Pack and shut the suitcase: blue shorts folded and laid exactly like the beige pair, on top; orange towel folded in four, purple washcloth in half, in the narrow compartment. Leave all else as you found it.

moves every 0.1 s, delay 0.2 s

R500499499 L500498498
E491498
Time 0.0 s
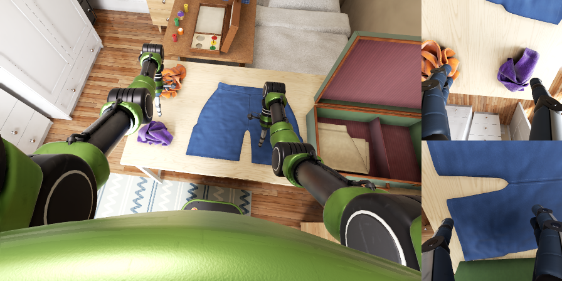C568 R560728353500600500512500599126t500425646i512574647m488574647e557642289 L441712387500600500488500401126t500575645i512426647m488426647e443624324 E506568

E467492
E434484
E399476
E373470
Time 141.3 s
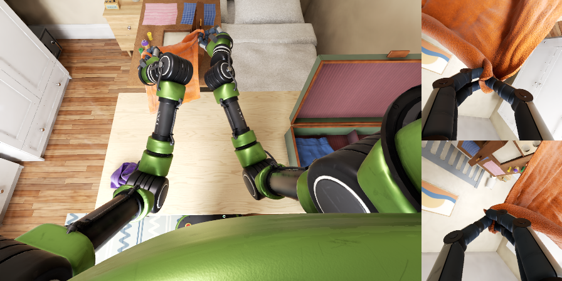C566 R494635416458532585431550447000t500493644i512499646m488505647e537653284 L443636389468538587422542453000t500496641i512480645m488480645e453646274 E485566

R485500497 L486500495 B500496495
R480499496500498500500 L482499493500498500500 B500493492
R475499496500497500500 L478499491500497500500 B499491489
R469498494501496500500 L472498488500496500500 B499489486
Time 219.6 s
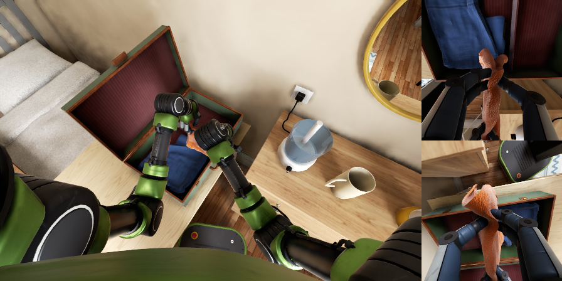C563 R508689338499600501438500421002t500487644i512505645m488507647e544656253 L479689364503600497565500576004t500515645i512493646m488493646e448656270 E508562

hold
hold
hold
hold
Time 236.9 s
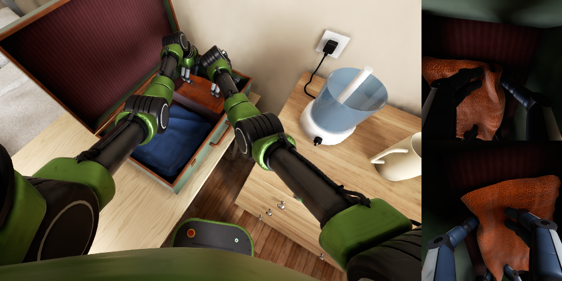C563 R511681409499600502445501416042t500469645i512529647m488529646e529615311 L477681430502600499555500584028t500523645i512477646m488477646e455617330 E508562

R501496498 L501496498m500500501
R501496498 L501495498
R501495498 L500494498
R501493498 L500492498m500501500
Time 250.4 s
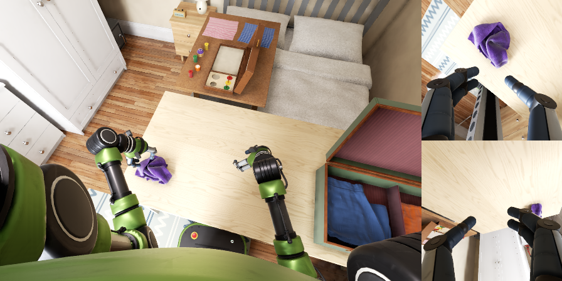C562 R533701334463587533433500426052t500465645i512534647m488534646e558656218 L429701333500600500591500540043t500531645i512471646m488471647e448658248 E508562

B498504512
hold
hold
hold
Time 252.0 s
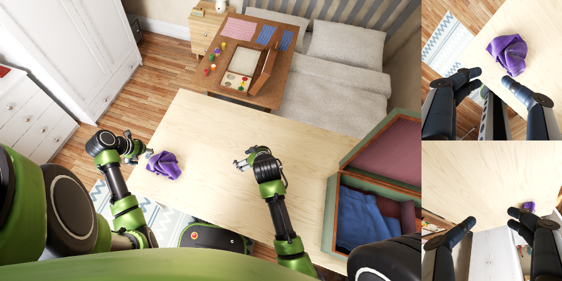C562 R533701334463587533433500426052t500465645i512534647m488534646e558656217 L423704336493599511595504530034t500526645i512475646m488475647e448657248 E508562

L482509508511514510500
L483508507511514510500
L484507507510514510500
L485507506510514510500
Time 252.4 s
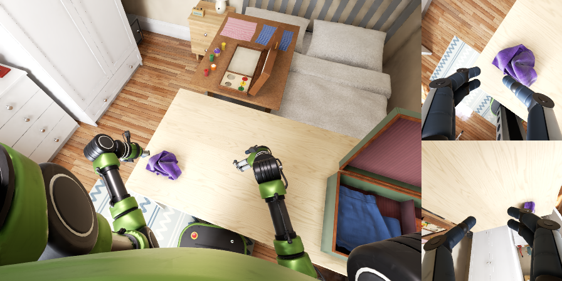C562 R533701334463587533433500426052t500465645i512534647m488534646e558656217 L416708340485595526598511515036t500527645i512473647m488474646e449657247 E508562

L485507505509514510500
L486506504509515510500
L487505504509515511500
L488505503509515511500
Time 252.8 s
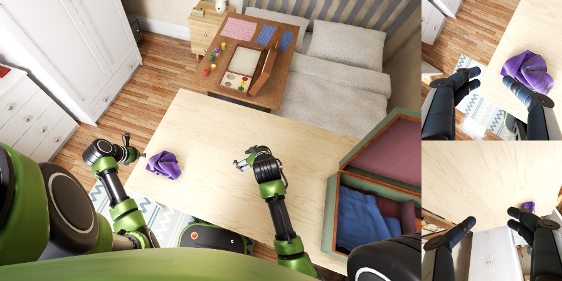C562 R533701334463587533433500426052t500465645i512534647m488534646e558656217 L411710343480590540598521501036t500527645i512474647m488474646e450657247 E508562

L489505503509515511500
L491504502508515510500
L492504501507515510500
L493504500507515510500
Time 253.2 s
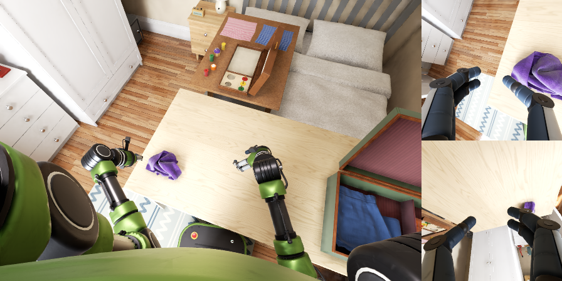C562 R533701334463587533433500426052t500465645i512534647m488534646e558656217 L406712345478582553593534487036t500527645i512474647m488474646e450657246 E508562

L493505499507516510500
L494505499507516510500
L495505498506516510500
L497505497506516510500
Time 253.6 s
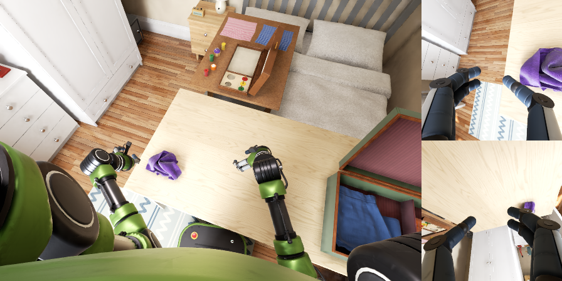C562 R533701334463587533433500426052t500465645i512534647m488534646e558656217 L404714346479574563585546474036t500527645i512474647m488474646e451657246 E508562

L498505497506516510500
L499505496505516510500
L499506496505516510500
L500506495505517510500
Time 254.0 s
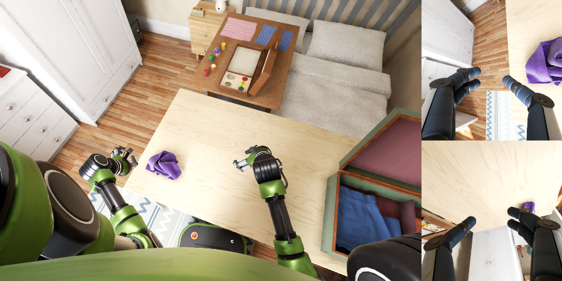C562 R533701334463587533433500426052t500465645i512534647m488534646e558656217 L402715345484567572573557463036t500527645i512474647m488474646e452657245 E508562

L501507494505517510500
L502507493504517510500
L503508492504517509500
L504508492504517509500
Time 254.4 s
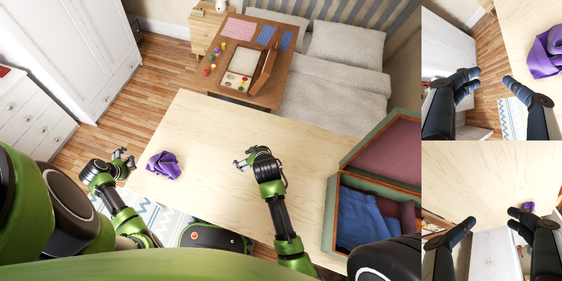C562 R533701334463587533433500426052t500465645i512534647m488534646e558656217 L402717344492561579557568454036t500527645i512474647m488474646e453657245 E508562

L504509491504517509500
L505510491503517509500
L506510490503518509500
L506511489503518509500
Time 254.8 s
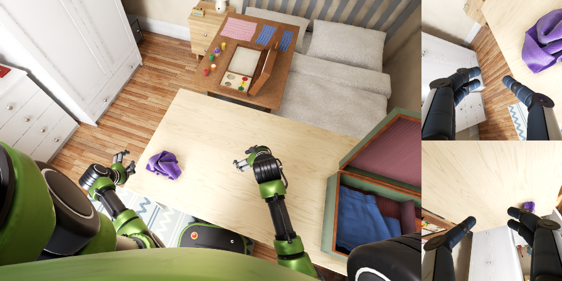C562 R533701334463587533433500426052t500465645i512534647m488534646e558656217 L404720342502557582540575447036t500527645i512474647m488474646e454657245 E508562

L507511488503518508500
L508512488502517508500
L508512487502517508500
L509514486502518508500
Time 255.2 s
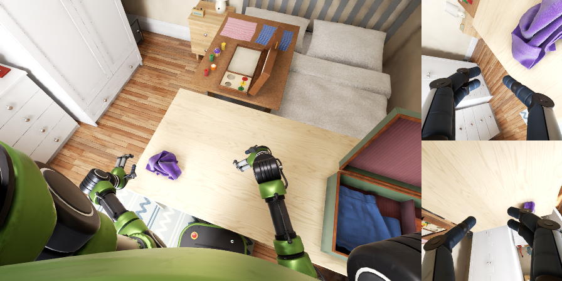C562 R533701334463587533433500426052t500465645i512534647m488534646e558656217 L406724339513554583520580444036t500527645i512474647m488474646e455657245 E508562

L509513485502518508500
L509514484502518508500
L509514484502518508500
L509515483501519508500
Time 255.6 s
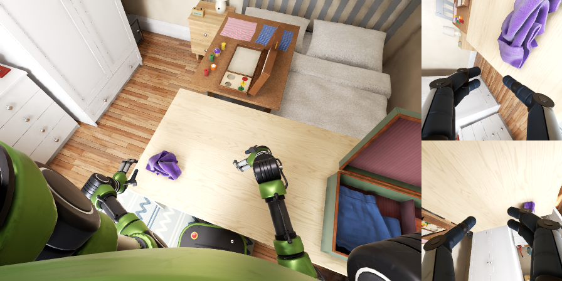C562 R533701334463587533433500426052t500465645i512534647m488534646e558656217 L409729334526554580501583444036t500527645i512474647m488474646e456657245 E508562

L509515483501518507500
L508514484501517506500
L507512486501514505500
L506509489500511504500
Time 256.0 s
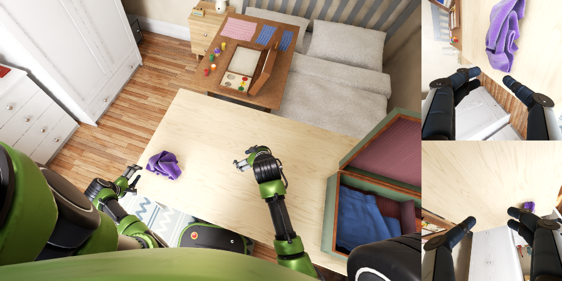C562 R533701334463587533433500426052t500465645i512534647m488534646e558656217 L412734329538555574481583448036t500527645i512474647m488474646e456657245 E508562

L505506491500508503500
L503504494500505502500
hold
hold
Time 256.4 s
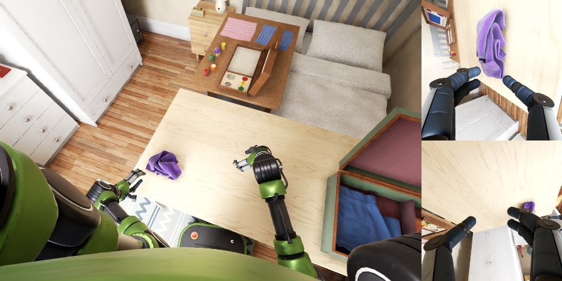C562 R533701334463587533433500426052t500465645i512534647m488534646e558656217 L415737325545557569470582452036t500527645i512474647m488474646e456657245 E508562

hold
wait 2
L501500501t500509500i500492500m500492500
L502502502t500510500i500491500m500491500
L503504505500499500500t500508500m500492500
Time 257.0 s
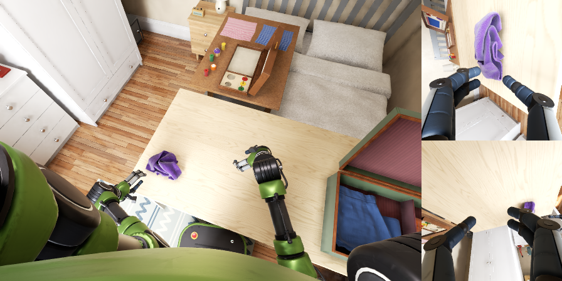C562 R533701334463587533433500426052t500465645i512534647m488534646e558656217 L415738324546557568468582453037t500527645i512473647m488474646e456657245 E508562

L503505507
L504506509501498500500
L506508511501498500500
L507508512501498500500
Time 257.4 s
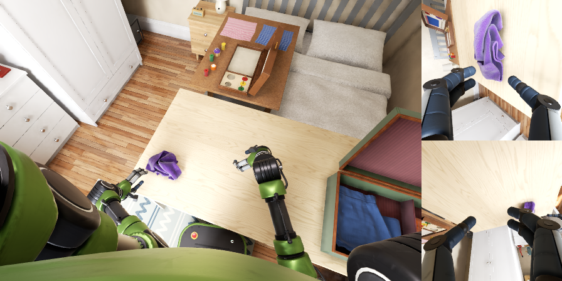C562 R533701334463587533433500426052t500465645i512534647m488534646e558656217 L416739326546557568468582452054t500536645i512465647m488465646e456657245 E508562

L507508513501498499500
L507508512501498499500
L507508513
L508508512500498500500
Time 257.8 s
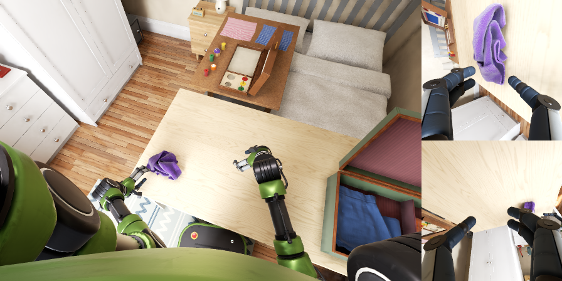C562 R533701334463587533433500426052t500465645i512534647m488534646e558656217 L418742330544556570470583453054t500537645i512465647m488465646e454657246 E508562

L507507513
L507506511
L506504510
L505503507
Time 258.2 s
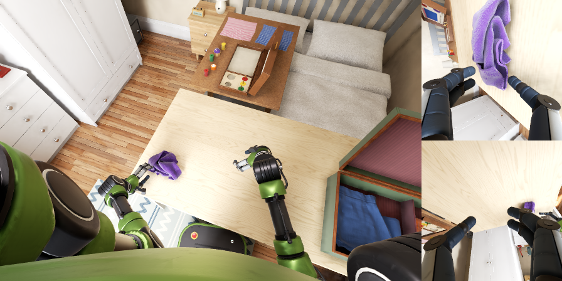C562 R533701334463587533433500426052t500465645i512534647m488534646e558656217 L420745335543556571471583452055t500537645i512465647m488465646e452657247 E508562

L504502505
hold
hold
hold
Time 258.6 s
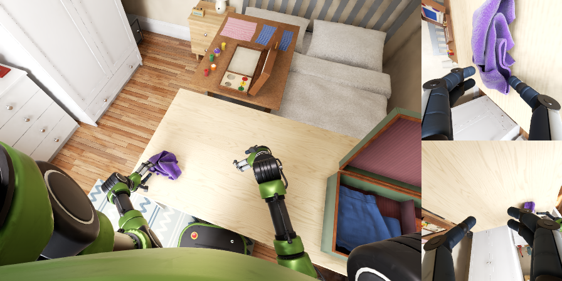C562 R533701334463587533433500426052t500465645i512534647m488534646e558656217 L422746338543556571471583452055t500537645i512465647m488465646e450657248 E508562

L501500500
L502500501
L503501503
L504501504
L505501506
L506501508
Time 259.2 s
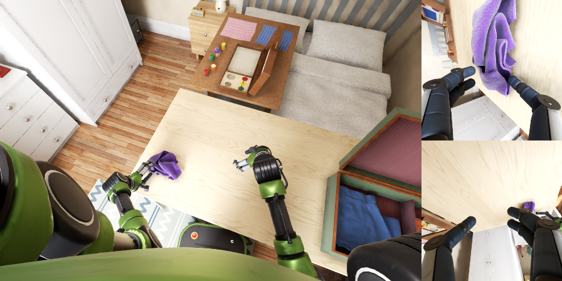C562 R533701334463587533433500426052t500465645i512534647m488534646e558656217 L423747338543556571471583452055t500537645i512465647m488465646e450657248 E508562

L506500509
L505500509
L504500508
L503500507
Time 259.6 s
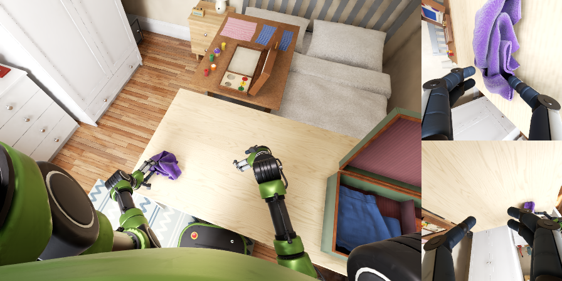C562 R533701334463587533433500426052t500465645i512534647m488534646e558656217 L424747341543556571471583452055t500537645i512465647m488465646e449658249 E508562

L503500506
L502499504
hold
hold
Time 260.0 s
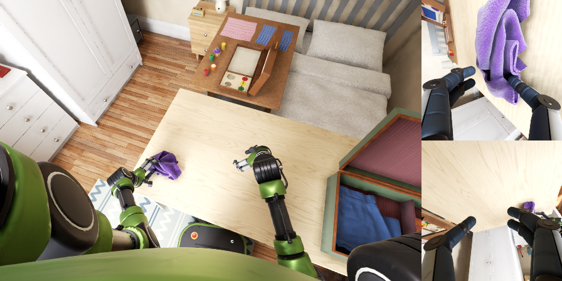C562 R533701334463587533433500426052t500465645i512534647m488534646e558656217 L426747344543556571471583452055t500537645i512465647m488465646e448658250 E508562

hold
L499499499t500496500i500504500m500504500
L498499498t500495500i500505500m500505500
L498499497t500495500i500505500
L498500496t500495500i500505500m500505500
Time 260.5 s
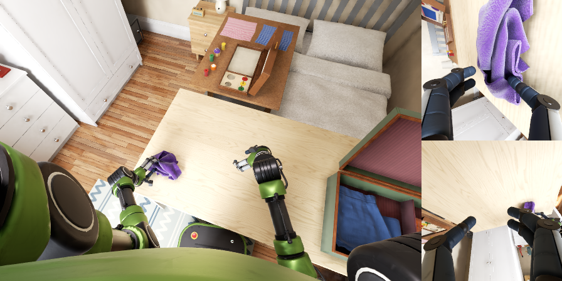C562 R533701334463587533433500426052t500465645i512534647m488534646e558656217 L426747344543556571471583452051t500535645i512466647m488466646e447658251 E508562

L498500496t500495500i500506500m500505500
L498500496t500495500i500506500m500505500
L498499496t500495500i500506500m500505500
L498499496t500495500i500506500m500505500
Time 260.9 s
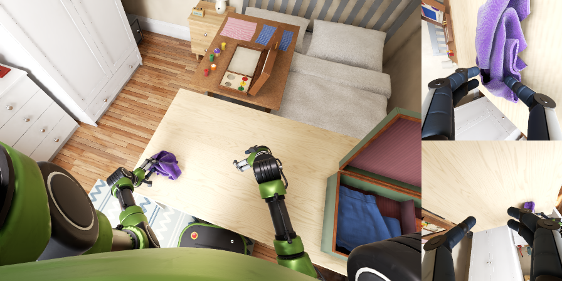C562 R533701334463587533433500426052t500465645i512534647m488534646e558656217 L425747343543556571471583452039t500529646i512473647m488472646e447658250 E508562

L498499497t500495500i500506500m500505500
L498499497t500495500i500506500m500505500
L498499497t500495500i500506500m500505500
L497499496t500495500i500506500m500505500
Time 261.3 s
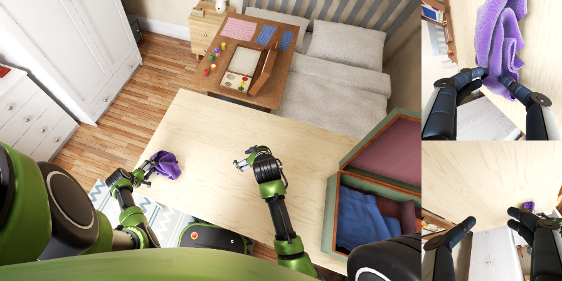C562 R533701334463587533433500426052t500465645i512534647m488534646e558656217 L424747342543556571471583452027t500523646i512480647m488478646e448658250 E508562

L497500496t500495500i500506500m500505500
L498500496t500495500i500506500m500505500
L498500496t500495500i500506500m500505500
L498499497t500495500i500506500m500505500
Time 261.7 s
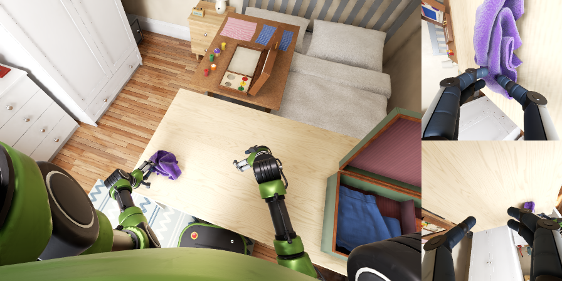C562 R533701334463587533433500426052t500465645i512534647m488534646e558656217 L423747342543556571471583452015t500517646i512486647m488483646e448658250 E508562

L498499497t500495500i500506499m500505500
L498499497t500495500i500506499m500505500
Lt500495500i500506500m500505500
Lt500495500i500505500m500505500
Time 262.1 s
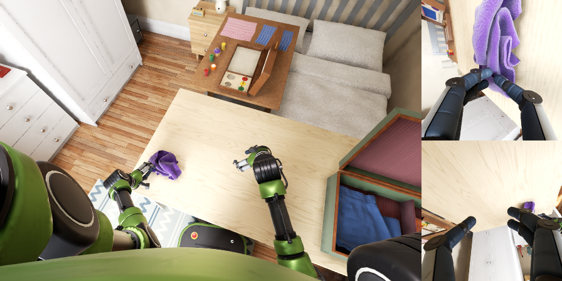C562 R533701334463587533433500426052t500465645i512534647m488534646e558656217 L422747341543556571471583452003t500511646i512493647m488489647e448658250 E508562

Lt500495500i500504500m500505500
Lt500495500m500505500
Lt500497499i500500499m500501500
Lt500491495i500509496m500506497
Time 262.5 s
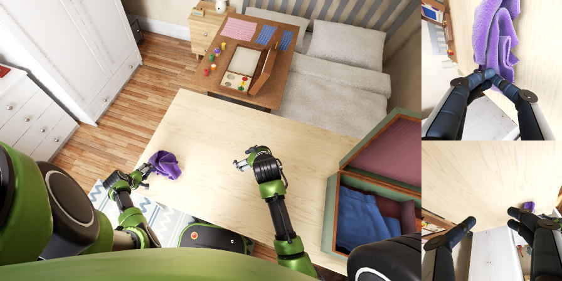C562 R533701334463587533433500426052t500465645i512534647m488534646e558656217 L422747340543556571471583452000t500506646i512497647m488494647e448658250 E508562

Lt500481489i500517492m500514493
Lt500474483i500524487m500521488
Lt500474482i500524486m500521488
hold
Lt500501501i500497500m500500501
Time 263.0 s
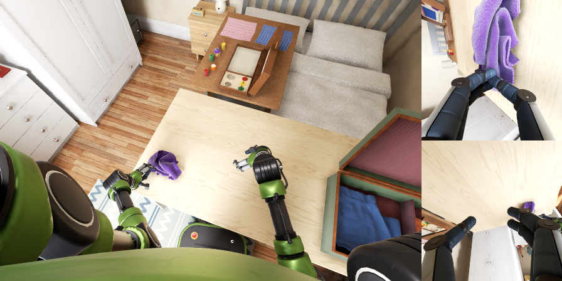C562 R533701334463587533433500426052t500465645i512534647m488534646e558656217 L422747340543556571471583452000t500502644i512500646m488498645e448658250 E508562

Lt500501500i500498499m500501500
Lt500501500i500498500m500500499
Lt500499499i500500499
Lt500496497i500502498m500504498
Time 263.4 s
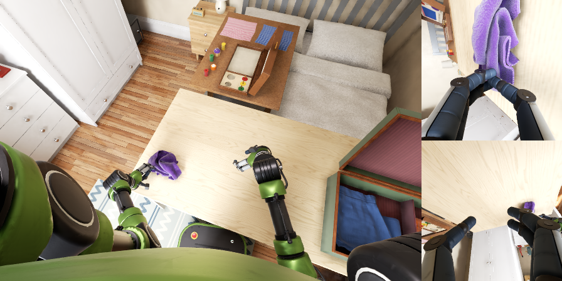C562 R533701334463587533433500426052t500465645i512534647m488534646e558656217 L422747340543556571471583452000t500502643i512499646m488497646e448658250 E508562

Lt500500499i500500499m500501499
Lt500503501i500497501m500499501
L499499498t500508502i500492502m500494501
L498497496t500519503i500481503m500483502
L497495493t500525502i500477502m500477502
L496493491t500524501i500477501m500478501
L494492489t500514500i500485500m500486500
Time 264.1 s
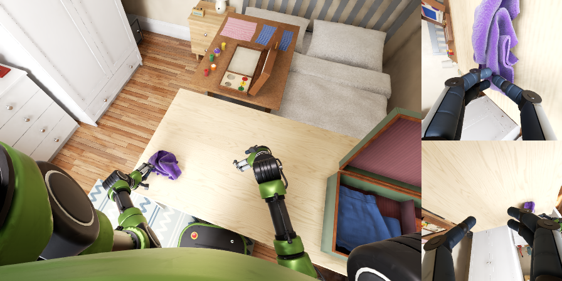C562 R533701334463587533433500426052t500465645i512534647m488534646e558656217 L422747340543556571471583452009t500514645i512488647m488487647e448658250 E508562

L493490488i500492499
L493490487
L494491488i500500499m500500499
L495493490t500499500
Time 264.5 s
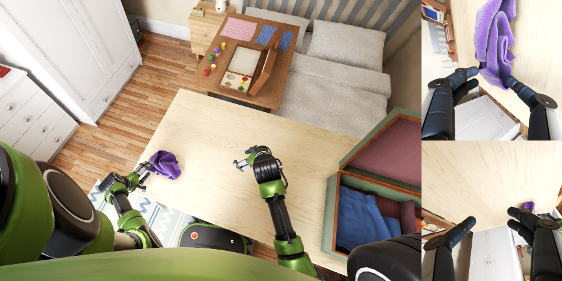C562 R533701334463587533433500426052t500465645i512534647m488534646e558656217 L420744337543556571471583452044t500532645i512470647m488470647e450657248 E508562

L496494493
hold
Lt500499500i500501500
hold
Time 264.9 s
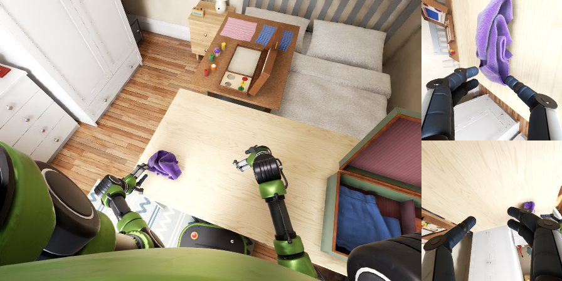C562 R533701334463587533433500426052t500465645i512534647m488534646e558656217 L418742334543556571471583452043t500531645i512470647m488471646e452657247 E508562

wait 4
L501500499500498500500t500504500i500495500m500496500
L502500500500497500500
L504501501500494500500t500504500i500496500
L505502503499492501500m500498500
L507504505499489501500
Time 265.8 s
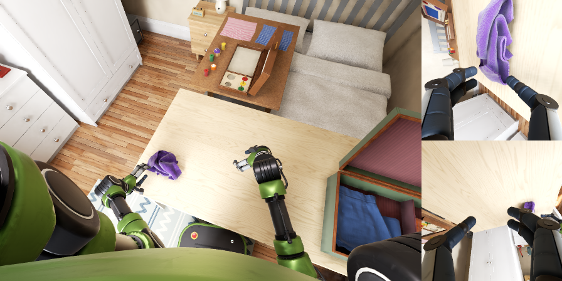C562 R533701334463587533433500426052t500465645i512534647m488534646e558656217 L418742334541556572472583451049t500533645i512467647m488468646e453657246 E508562

L507505508499488501500
L508506510499487500500
L507506512498486500500
L507506513497487501500
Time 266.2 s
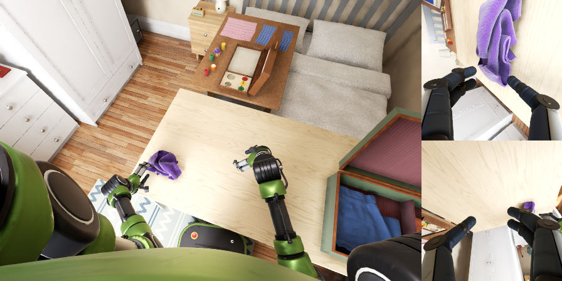C562 R533701334463587533433500426052t500465645i512534647m488534646e558656217 L420743336532557576478582447051t500535645i512467647m488467646e454657244 E508562

L506506514496489501500
L505505514496491501500
L504505515496492501500
L504505514494493501500
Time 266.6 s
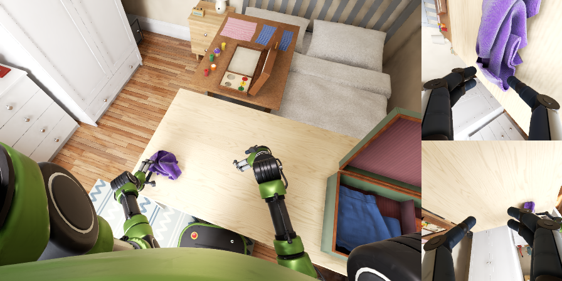C562 R533701334463587533433500426052t500465645i512534647m488534646e558656217 L422745340521560577484580442051t500535645i512467647m488467646e452657242 E508562

L504504513492494502500
L503504510489496502500
L502504508487498502500
L501503507486499502500
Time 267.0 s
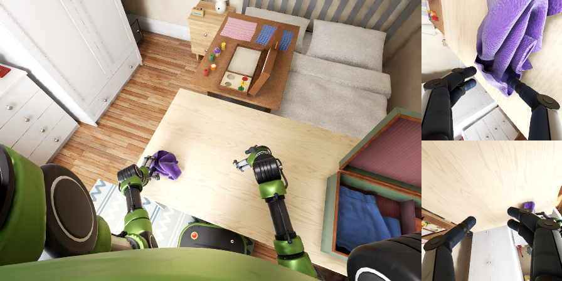C562 R533701334463587533433500426052t500465645i512534647m488534646e558656217 L423748345513566574489575435051t500535645i512467647m488467646e449657245 E508562

L501502505486500502500
L501501503488500502500
L500500502489500502500
L500500501492500501500
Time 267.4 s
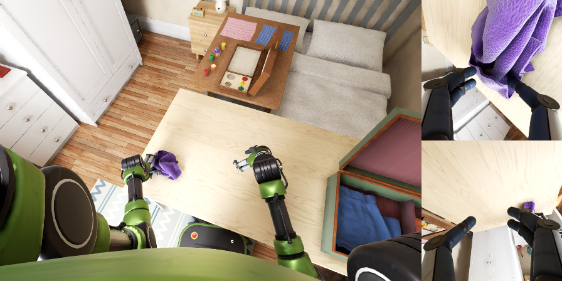C562 R533701334463587533433500426052t500465645i512534647m488534646e558656217 L424749347510577562488563423051t500535645i512467647m488467646e446658251 E508562

L500499500494500501500
L500500497496500500500
L500499496
L499499494498501500500
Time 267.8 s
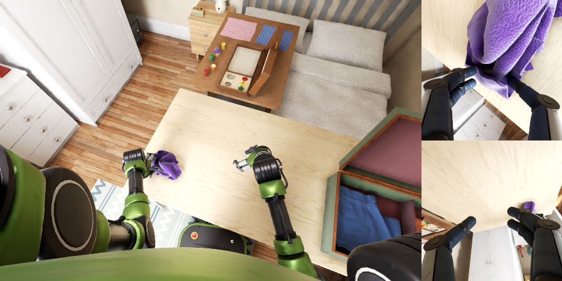C562 R533701334463587533433500426052t500465645i512534647m488534646e558656217 L424750348508583555487555418051t500535645i512467647m488467646e444658256 E508562

L498499492
L498500491498500500500
L498500491
L498500491498500500500
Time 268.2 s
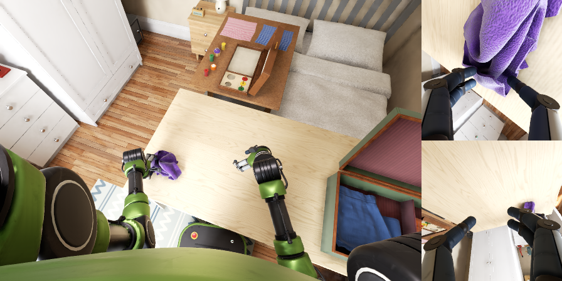C562 R533701334463587533433500426052t500465645i512534647m488534646e558655217 L423749346509584553486554417051t500535645i512467647m488467646e444658256 E508562

L498500490
L498499490498500501500
L498499490
L498499492
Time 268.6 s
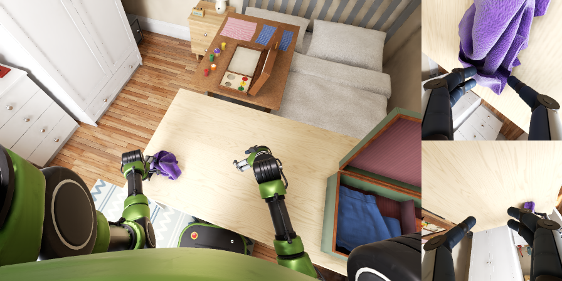C562 R533701334463587533433500426052t500465645i512534647m488534646e558656217 L422750343509586551487552416051t500535645i512467647m488467646e445658255 E508562

L498500493499500500500
hold
hold
hold
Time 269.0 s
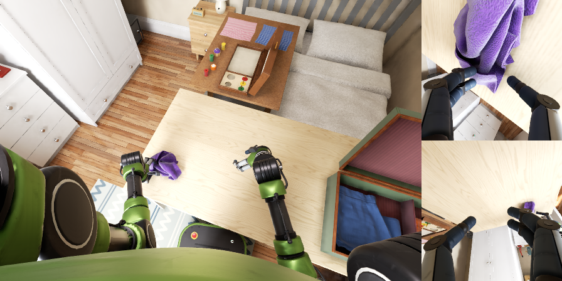C562 R533701334463587533433500426052t500465645i512534647m488534646e558656217 L422750340508586550487550415051t500535645i512467647m488467646e445658253 E508562

hold
Lt500495500i500505500m500505500
L499499499
Li500505500
Lt500495500i500505500m500505500
L499500499t500495500i500505500m500505500
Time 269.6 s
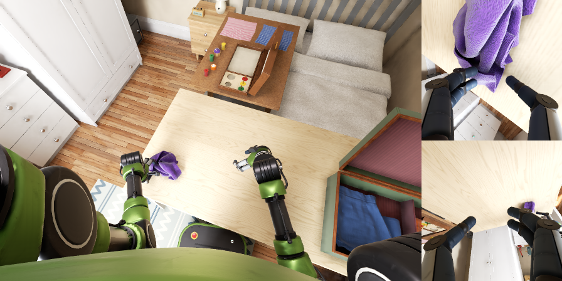C562 R533701334463587533433500426052t500465645i512534647m488534646e558656217 L422750340508587550487550415045t500532645i512469647m488470646e445658253 E508562

L498500499i500505500m500505500
L498500498t500496500i500505500m500505500
Lt500496500i500505500m500505500
L499499498t500496500i500505500m500505500
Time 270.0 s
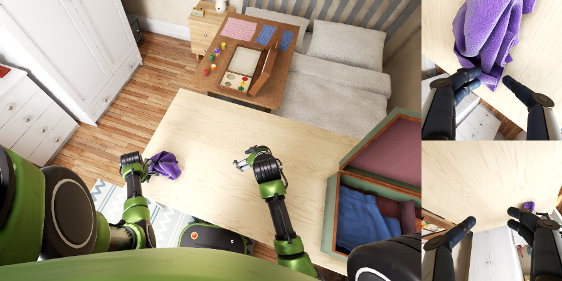C562 R533701334463587533433500426052t500465645i512534647m488534646e558656217 L421750340508586550487550415035t500527645i512474647m488474646e445658253 E508562

Lt500496500i500505500m500505500
L499499498t500496500i500505500m500505500
Lt500496500i500505500m500505500
Lt500496500i500505500m500505500
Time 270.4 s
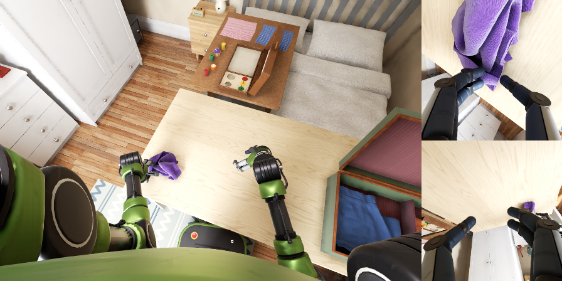C562 R533701334463587533433500426052t500465645i512534647m488534646e558656217 L421750340508586550487550415024t500522645i512480647m488480646e445658253 E508562

Lt500496500i500505500m500505500
Lt500496500i500505500m500505500
Lt500496500i500505500m500505500
Lt500496500i500506500m500505500
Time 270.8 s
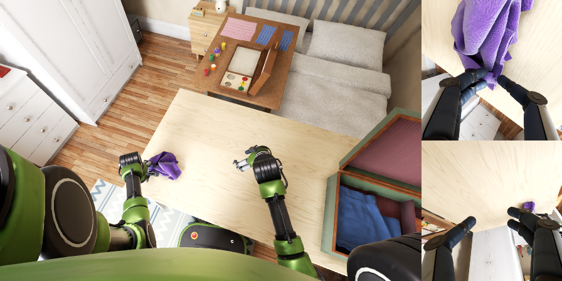C562 R533701334463587533433500426052t500465645i512534647m488534646e558656217 L420750340508586550487550415015t500518645i512485647m488485646e445658253 E508562

Lt500496500i500506500m500505500
Lt500496500i500506500m500505500
Lt500496500i500506499m500505500
Lt500495500i500506499m500505500
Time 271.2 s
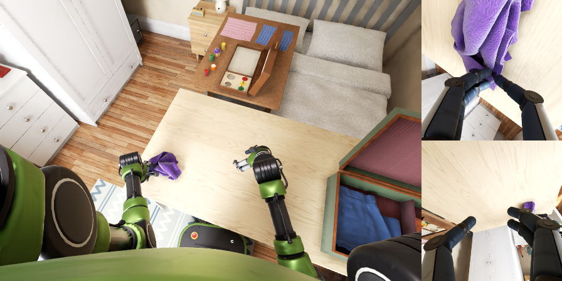C562 R533701334463587533433500426052t500465645i512534647m488534646e558656217 L420750340508586550487550415005t500513645i512491647m488491647e445658253 E508562

Lt500495500m500506500
Lt500495500i500503500
Lt500494500
Lt500493499
